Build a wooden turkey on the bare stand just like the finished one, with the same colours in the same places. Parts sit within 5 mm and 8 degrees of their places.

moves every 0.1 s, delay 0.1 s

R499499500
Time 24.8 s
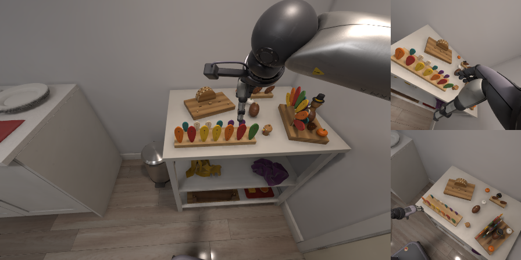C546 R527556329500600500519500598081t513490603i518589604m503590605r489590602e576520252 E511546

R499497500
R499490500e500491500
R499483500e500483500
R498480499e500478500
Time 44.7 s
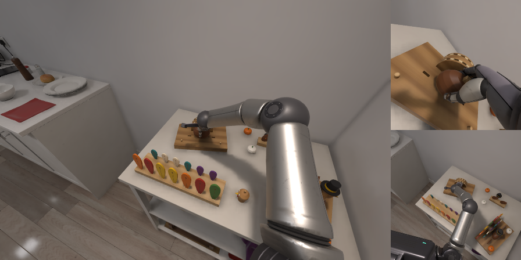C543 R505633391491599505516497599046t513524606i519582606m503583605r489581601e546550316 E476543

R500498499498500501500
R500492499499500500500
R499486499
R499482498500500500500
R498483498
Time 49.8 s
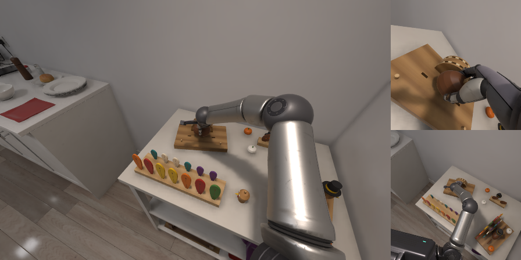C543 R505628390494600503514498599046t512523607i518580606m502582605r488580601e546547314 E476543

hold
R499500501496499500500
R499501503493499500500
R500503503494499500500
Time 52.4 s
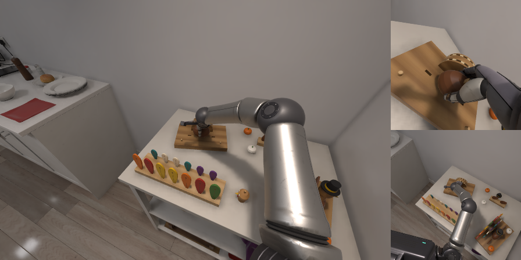C543 R505632391494600499513501599046t512523607i519581606m502582605r489580601e544550316 E476543

R502509502490499503500
R502510503489498503500t503531488
hold
Rt502530488
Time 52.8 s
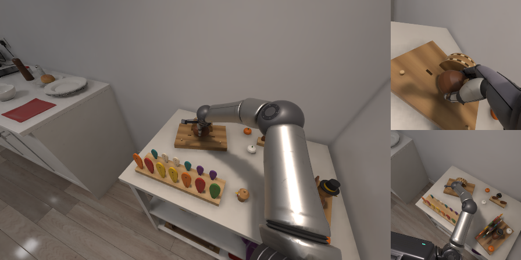C543 R505632393492600495511506599045t512525607i519582605m502583606r489581601e545553318 E476543

Rt501530488
Rt500530488
R502512502t499530488
hold
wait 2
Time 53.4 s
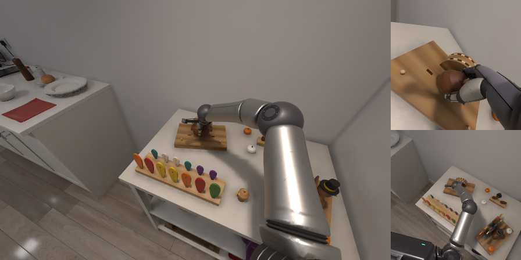C543 R505632393491599494511507599045t512525606i519583605m502583606r489582601e545553319 E476543

hold
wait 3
R502505501494500500500
R501498500496500500500
R500492499498500500500
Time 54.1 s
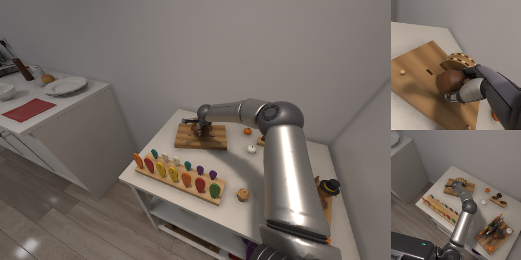C543 R505632393491599494510507599045t512525606i519583605m502583606r489582601e545553318 E476543

R499487498500500500500
R499487497
Rt502530488
hold
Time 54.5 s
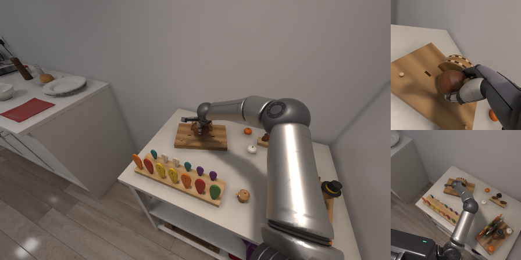C543 R504629391492600495510506599045t512524606i518582605m502583606r488581601e546550315 E476543

Rt501531488
Rt498531488r501492500
Rt497531488
Rt496531487
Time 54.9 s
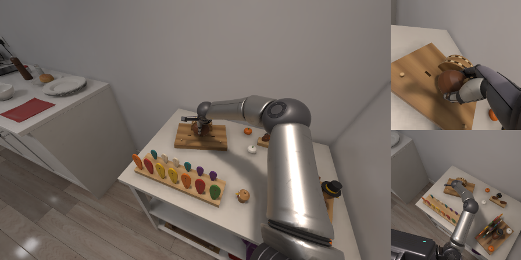C543 R504628391492599494510507599045t513524607i518582605m502582606r488580601e547550315 E476543

hold
R499498498
hold
hold
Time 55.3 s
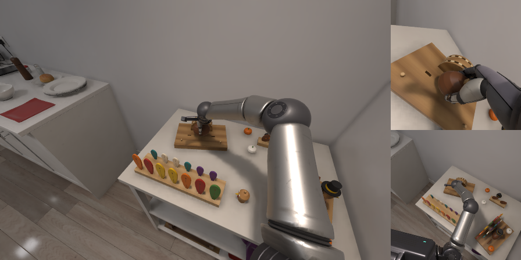C543 R504628390491599494510507599045t510524606i518581606m502583605r488581601e547550315 E476543

R500499498
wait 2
R499498492499501501500
R498499485497502503500
R498500480496503503500
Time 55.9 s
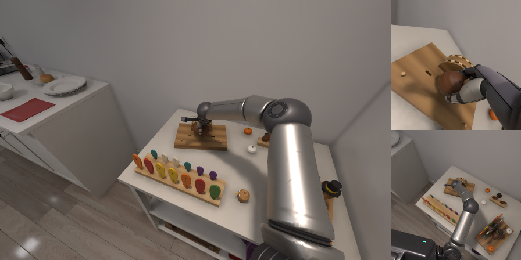C543 R504628390491599494511507599045t509524606i518581606m502583605r488581601e547550315 E476543

R499503479496503503500
R499507484
R499511490
R499511495
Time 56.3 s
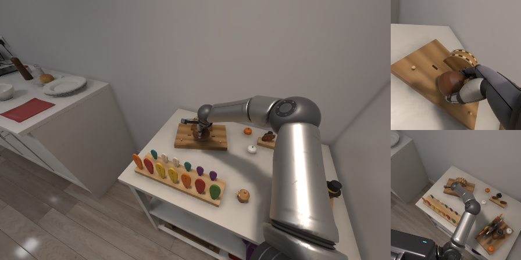C543 R504629384487599490513512598045t509524606i518581606m502583605r488581600e550548313 E476543

R499509498
hold
R500501499
hold
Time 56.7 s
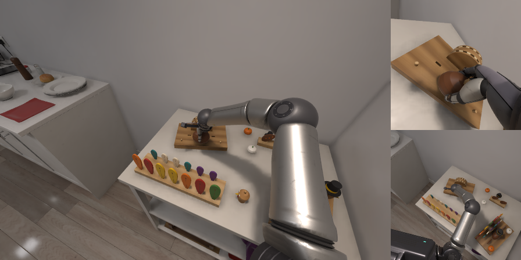C543 R504633382487599489514512598045t509524606i518581606m502582605r488581600e549549314 E476543

hold
hold
Rt502511497i500501501m500505500r500506500
Rt504478498i499498501m500511499r500507500
Rt508471497i499497501m500512498r501507500
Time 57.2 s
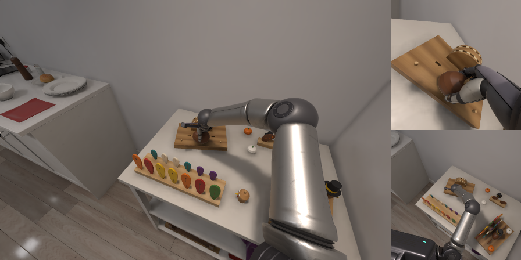C543 R504633383487599489513512598046t509524606i518581606m502583605r488582600e549549314 E476543

Rt510467495i499500500m500508499r500506500
Rt500483497i500502500m500499501r500503500
R499499499t495496499i500505498m500495501
Rt494506502i500506498m501495501r500499501
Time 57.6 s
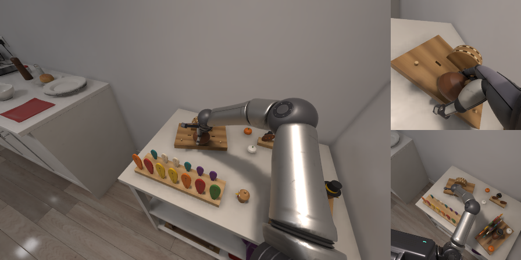C543 R504634382487599489513512598081t518493602i518583606m502595605r489592601e549549314 E476543

Rt498509502
Rt500508501r501499501
hold
Rt500503500
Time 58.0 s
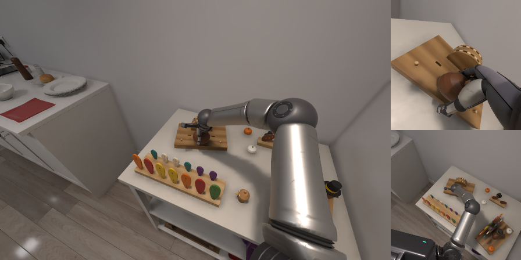C543 R504634383487599489513512598075t512501604i518586605m503590605r489591602e549550314 E476543

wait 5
R500499499
hold
hold
R499500499505501497500
R499500498510503494500
R499500496515503491500
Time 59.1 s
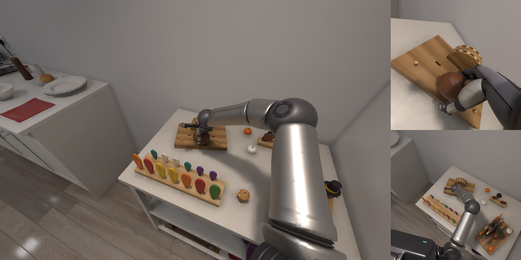C543 R504634383487599490514512598072t512504604i518587605m503590605r490590602e549549314 E476543

R499499496516504490500
R499500496516503491500
R499499497514503492500
R499500498510502495500
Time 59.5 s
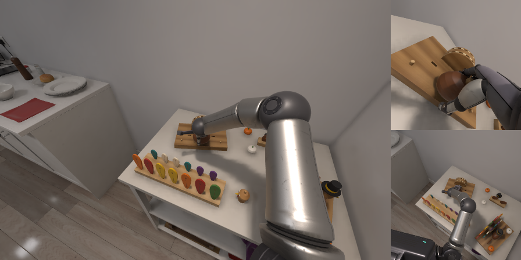C543 R504634382499600509518492598072t512504604i518587605m503590605r490590602e543545314 E476543

hold
hold
hold
hold
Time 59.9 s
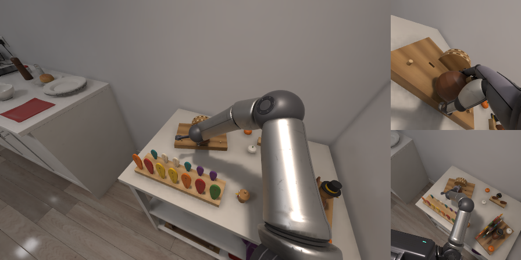C543 R504634382504598517519482596072t512504604i518587605m503590605r490590602e540545314 E476543

R500499497
R501499496
hold
Ri500503499
Ri500504498
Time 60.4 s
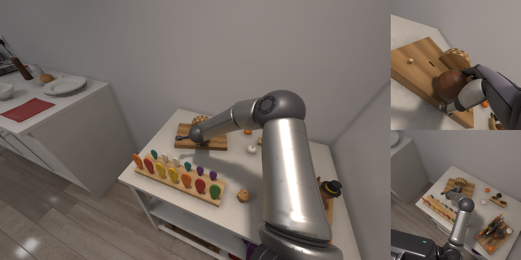C543 R505634382504598517519482597072t512504604i518588605m503590605r490590602e541545314 E476543

Ri500503499
Ri500501500
Ri500499500m500494500r500494500
Rt500514500i501495501m500484500r500488502
Rt501528500i500493502r500488502
Rt502532497i500492501m500487499r500489500
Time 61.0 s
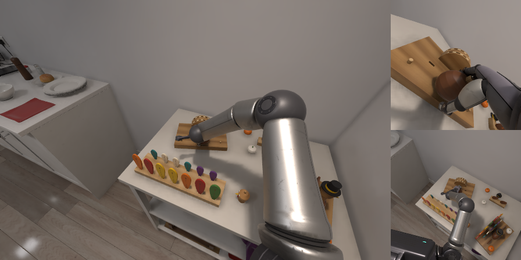C543 R505634382504598517519482597071t512504604i518589604m503586606r490587602e541545314 E476543

Rt503533493i500493501m501485498
Rt501533491i500494500m501483498r500493499
Rt498533490i500493500r500489499
Rt494534489i500491500r501486499
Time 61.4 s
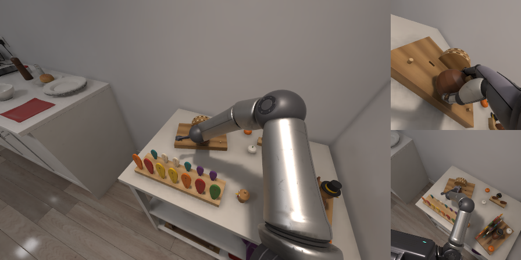C543 R505634382504598517519482597047t515521606i518580606m502580605r489579602e541545314 E476543

Rt491535488i500488500
Rt490535487i499485500
Rt492537487i499483500
hold
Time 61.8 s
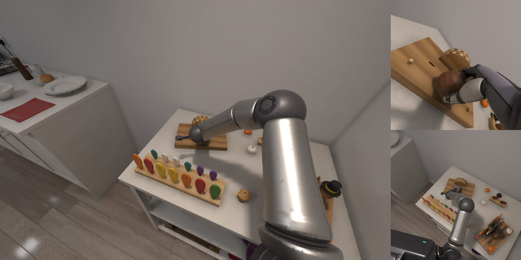C543 R505634382503598517519482597046t511520607i518577605m502579605r489578602e541545314 E476543

hold
Rt510507499i500508500m500504500r500505500
Rt517490498i500510499m499507500r499508500
Rt517489498i499512498m499508500r499509499
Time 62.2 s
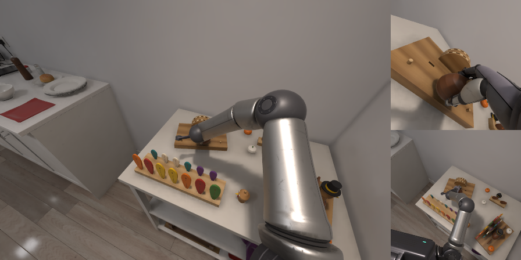C543 R505634382503598517519482597047t505518607i518575606m502579605r489580602e541545314 E476543

Rt513489498i499510498r499504500
Rt497496499i500501500m501499500r501498500
Rt490500499i500496501m501496500r501496501
Rt489501499i500494501m501496500r501496500
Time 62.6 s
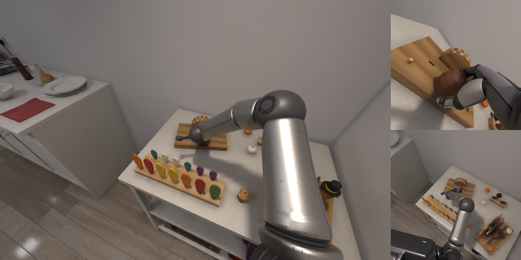C543 R505634382504598517519482597067t523509605i517589604m501587605r488587602e541545314 E476543

Rm501498500
Rt497500500m501499500
hold
hold
Rt502515500
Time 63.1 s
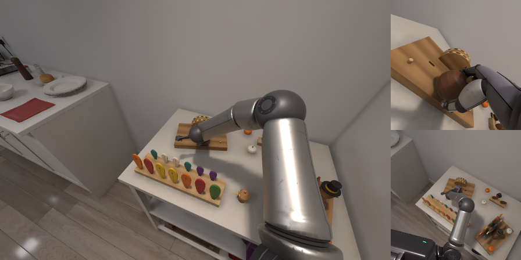C543 R505634382504598517519482597061t510509604i517582605m503583605r489582602e541545314 E476543

Rt502525499
Rt503526497
Rt503526495m500499500
Rt504530490i500497501m500495500r501499501
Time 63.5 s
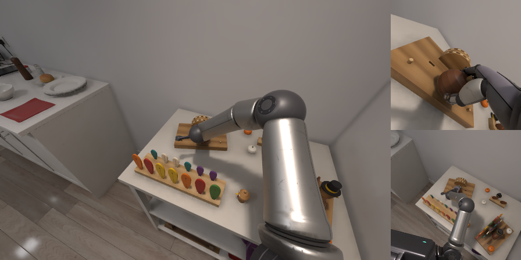C543 R505634382504598517519482597048t513524605i518584605m503585605r489584601e541545314 E476543

Rt503532489i500493502m500491501r501496502
Rt501532488i500488503m500486501r501493502
Rt500532487m501484501r501490502
Rt498533487i501485503r501487501
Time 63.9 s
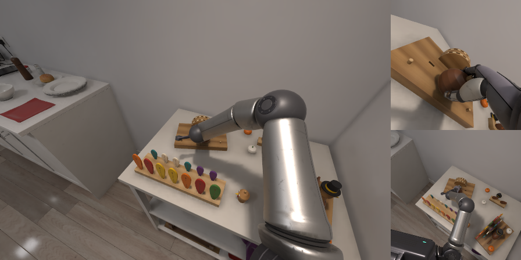C543 R505634382504598517519482597046t514528606i518586604m503587605r489585602e541545314 E476543

Rt497533487i501483503
hold
hold
hold
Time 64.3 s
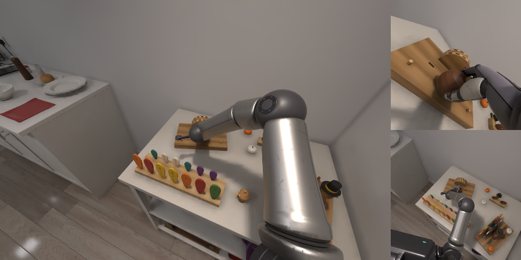C543 R505634382503598518519482596046t512525607i519582606m504585605r490583602e541545314 E476543

R500495500498498501500
R500489502497497501500
R500484509496495501500
R499483515495495501500
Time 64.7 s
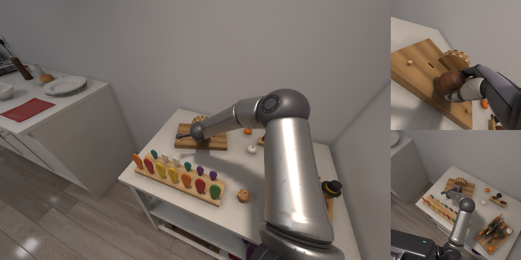C543 R505632382502599515517485597045t509525607i519580606m504584605r490583602e542544313 E476543

R499487520496495501500
R498492520497495500500
R499497514
R499498507
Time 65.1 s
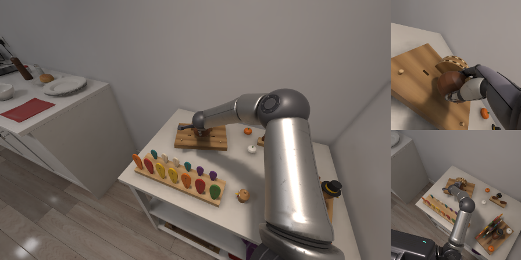C543 R504628389501599510511490599045t509525607i519580606m504584605r490583602e542544313 E476543

hold
hold
hold
R499500501500503503500
R499501503500505505500
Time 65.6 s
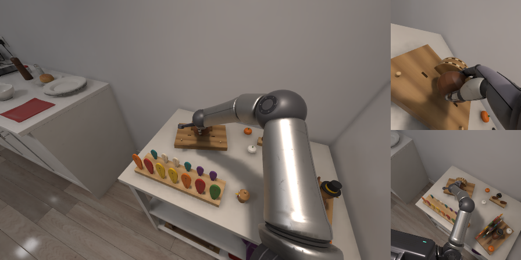C543 R504628390501599510511490599045t509525607i519580606m504584605r490583602e541545314 E476543

R499502503500505504500
R499503501500503502500
R499504499
R499505499
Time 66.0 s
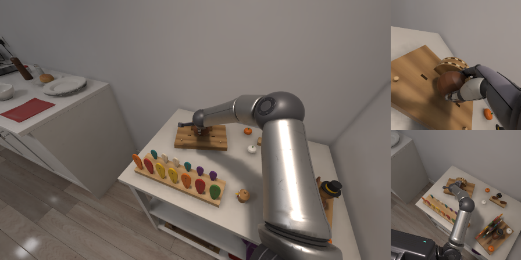C543 R504629391497599510516491598045t509525607i519580606m504584605r490583602e541546314 E476543

R500507499
R500509499500500500500
R500507499
hold
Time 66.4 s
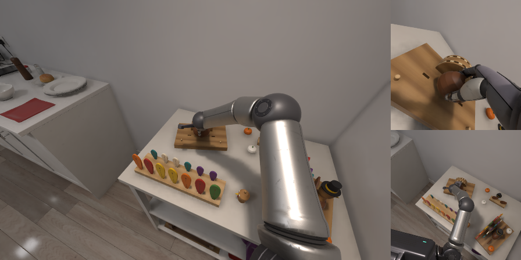C543 R504632391497599510516491598045t509525607i519580606m504584605r490583602e540547315 E476543

hold
Rt505519495i500503500m500503500r500503500
Rt509494498i500502500m500505500r500505500
Rt514490498i500501500m500506500r500506500
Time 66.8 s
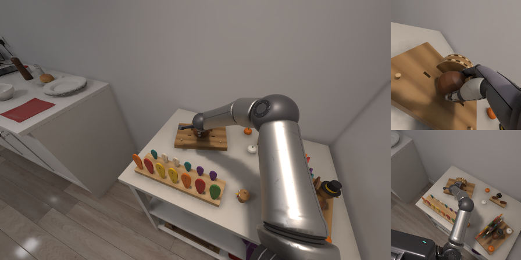C543 R504633392496599510516491598045t509525607i519581606m504584605r490583602e540548315 E476543

Rt513489498i500496501r500502500
Rt503493499i500494501m500504499r500498500
Rt494498500i499493502r500496500
Rt491500500i499493502m500503498
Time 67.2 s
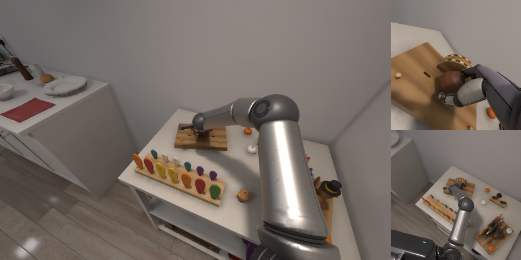C543 R504633392496599510516491598057t523516605i519583606m504586606r490588602e540548316 E476543

Rm500504497
R499501499i500494501
Ri500500499m500507498
Ri500506498m501510498
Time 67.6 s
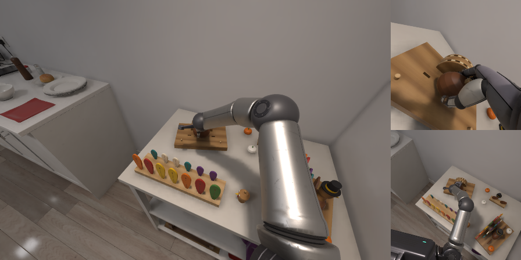C543 R504633392496599510516491598055t515516605i519582606m504583605r490585602e540548315 E476543

Ri500508498m501512499
Ri501507498m501512499
Ri501507497
R500498501i500497501m501507499
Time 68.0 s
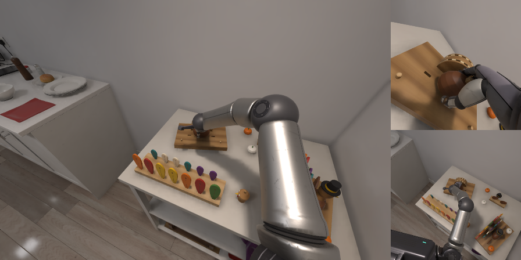C543 R504633391496599510517491598060t514516605i519589604m504587605r490586602e540548316 E476543

R500491501i499494502m501504499r500498501
R500482501i499494502m500501499r500497501
R499473501m500500499
R499468500i500501500m499500499r500500499
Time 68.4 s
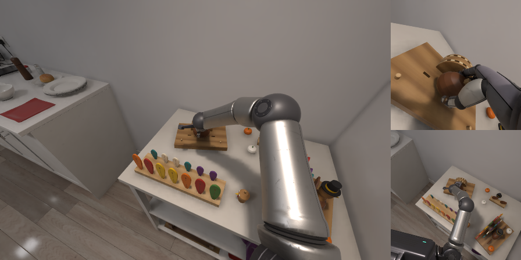C543 R504631391497599509516491598057t514516605i519585606m504587606r490584603e541547315 E476543

R499469500i501500500m499500498r500501499
R499475499i500501500m499499500
R499484499i499500500r500501500
Rr500501500
